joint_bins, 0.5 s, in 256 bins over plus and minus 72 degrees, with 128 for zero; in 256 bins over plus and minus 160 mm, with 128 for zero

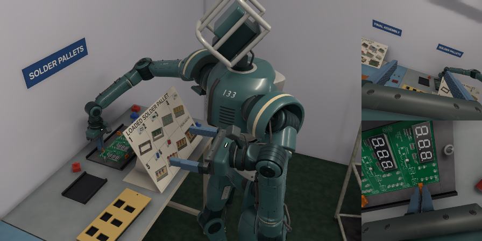R joints 61 66 -84 73 85 -66 62, 452 -490 25, 0 1 -100, 82 58 1, 5. L joints 38 34 30 121 -83 91 -4, 409 276 512, 60 -80 -7, -79 -60 10, 110. Torso joints 497. Base. Camera 740 893 1041, -39 -74 -55, -87 48 -4

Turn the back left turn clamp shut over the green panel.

128 128 128 128 128 128 128 37 128 128 128 128 128 128 128 255 128 128 128 128
